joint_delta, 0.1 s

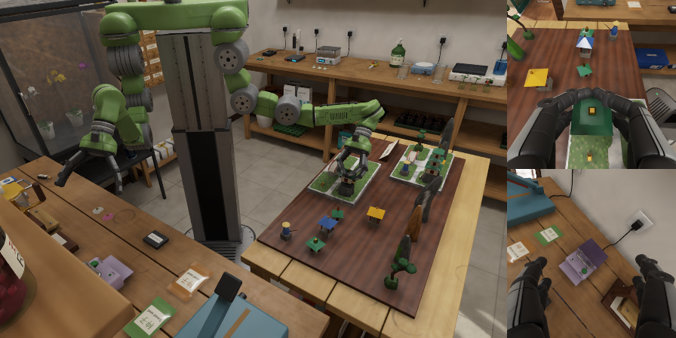R joints -11 -6 53 97 121 125 -152, 587 -162 300, 69 -13 -71, 20 -91 36, 126, tips 18 -74 147, 18 74 147, -18 74 147, -18 -74 147. L joints 81 13 51 33 101 -146 44, 304 611 122, 58 -38 -72, -56 -83 -1, 0, tips 18 8 144, 18 -6 142, -18 -23 147, -18 25 147. Torso joints 784. Base. Camera 1271 336 793, -83 -6 -55, -4 100 -5

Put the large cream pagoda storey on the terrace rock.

R500500500500499500500500i500500500m500500500r500500500 L499501489507488509489500t500499499i500502499m500516495r500484496 B500500500
